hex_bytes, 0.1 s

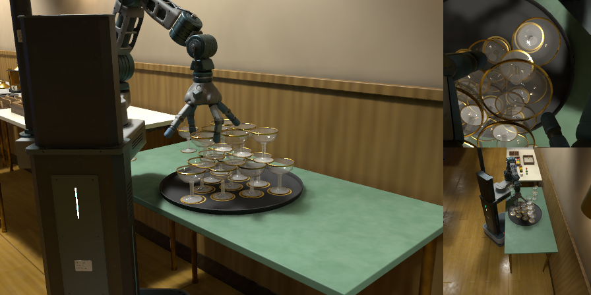R -58 325 1384, 0 100 0, -60 0 80, 105, tips 0 -62 157, 126 0 136, 0 62 158, -126 0 136. Base. Camera 1227, 0 26 97, 100 2 0

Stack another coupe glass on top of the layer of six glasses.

7F88047A7800800800585800800800800800800800800800800800800800800800
